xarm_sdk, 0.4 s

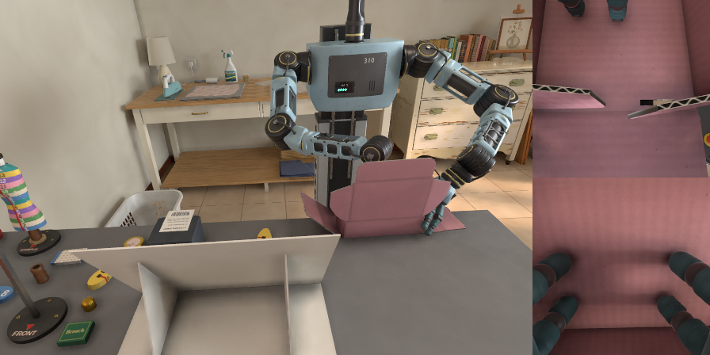R 495 -35 776, 1 0 -100, -1 100 0, 67, tips 19 -42 131, 19 41 130, -19 36 130, -19 -42 131. L 471 96 777, 1 -67 -74, -100 -1 0, 112, tips 18 85 120, 19 -93 114, -19 -79 123, -19 76 125. Base. Camera 1236 -294 1332, -88 -3 -47, 0 100 -6
right.set_servo_cartesian([495.0, -34.7, 776.5, 180.0, 0.3, -179.2])
right.set_gripper_position(508)
right.move_thumb(18.6, -42.3, 130.5)
right.move_index(18.6, 40.7, 130.3)
right.move_middle(-18.6, 36.0, 130.4)
right.move_ring(-18.6, -42.3, 130.7)
left.set_servo_cartesian([471.1, 96.3, 777.4, -180.0, -42.0, -89.4])
left.set_gripper_position(850)
left.move_thumb(18.0, 84.7, 119.8)
left.move_index(18.6, -92.6, 114.2)
left.move_middle(-18.6, -79.2, 123.4)
left.move_ring(-18.6, 76.2, 125.0)
base.move(0.0, 0.0, 0.0)

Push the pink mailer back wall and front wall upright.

right.set_servo_cartesian([494.3, -35.5, 767.4, 180.1, 0.0, -179.2])
right.set_gripper_position(517)
right.move_thumb(18.6, -41.9, 131.1)
right.move_index(18.6, 40.9, 131.1)
right.move_middle(-18.6, 41.5, 131.4)
right.move_ring(-18.6, -41.0, 131.3)
left.set_servo_cartesian([479.6, 99.7, 777.7, -180.2, -43.4, -89.2])
left.move_thumb(18.5, 70.7, 127.2)
left.move_index(18.6, -73.3, 127.6)
left.move_middle(-18.6, -52.4, 133.2)
left.move_ring(-18.6, 49.9, 133.7)
